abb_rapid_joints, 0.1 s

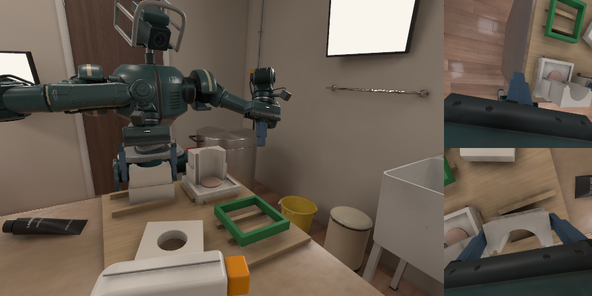R joints 89 34 -86 114 -108 93 86, 455 -102 989, 31 -4 -95, -13 -99 0, 110. L joints 56 49 -33 114 -107 102 46, 475 232 1040, 33 -22 -92, -7 -98 20, 0. Torso joints 395. Base. Camera 1005 -193 1230, -84 45 -30, 47 88 3
T_ROB_R: MoveAbsJ [88.8,33.8,-85.5,114.0,-107.9,93.0,86.3], vmax, fine, tool0;
T_ROB_R: g_MoveTo 109.9;
T_ROB_L: MoveAbsJ [55.6,49.4,-33.4,114.3,-107.4,102.0,45.7], vmax, fine, tool0;
T_ROB_L: g_MoveTo 0.0;
Set_torso [394.8];
Set_base [0.0,0.0,0.0];

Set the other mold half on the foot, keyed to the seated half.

T_ROB_R: g_MoveTo 84.9;
